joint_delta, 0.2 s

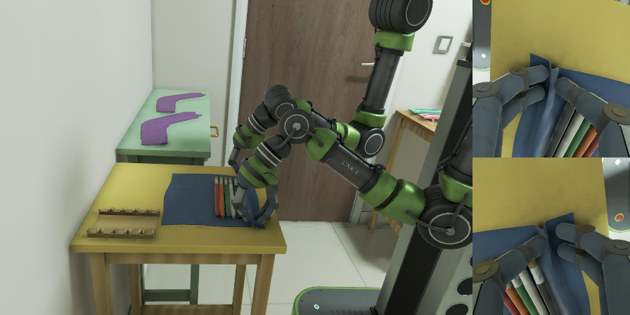R joints -20 -3 121 -19 -83 -153, 465 -116 17, 0 0 -100, -98 18 0, 8, tips 0 -12 145, 12 13 146, -12 13 146. L joints -24 -2 120 -21 -83 -150, 465 95 17, 0 0 -100, 98 18 0, 7, tips 0 12 145, 12 -12 146, -12 -14 146. Torso joints 528. Base. Camera 580 753 465, -9 -91 -41, -100 6 8

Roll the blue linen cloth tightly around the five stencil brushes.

R502506492501502499494t500503501i500496501m500496501 L504506491502504498493t500497501i500504501m500504501 B500500500
